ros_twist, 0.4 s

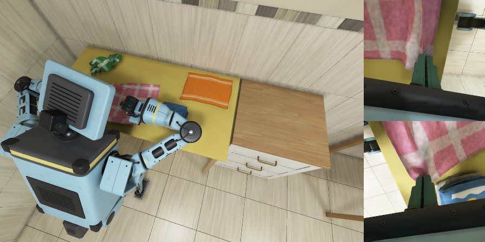R 374 -188 928, 13 0 -99, 99 0 13, 2. L 347 149 886, 5 0 -100, -98 17 -5, 1. Base. Camera 35 -528 1787, 41 12 -90, 27 -96 -1

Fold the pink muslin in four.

right_twist: {linear: {x: 0.086, y: -0.010, z: 0.109}, angular: {x: 0.01, y: -0.23, z: 0.00}}
right_gripper: {position: 0.000}
left_twist: {linear: {x: 0.072, y: -0.003, z: 0.128}, angular: {x: -0.02, y: -0.23, z: 0.13}}
left_gripper: {position: 0.000}
cmd_vel: {linear: {x: 0.000, y: 0.000}, angular: {z: 0.000}}
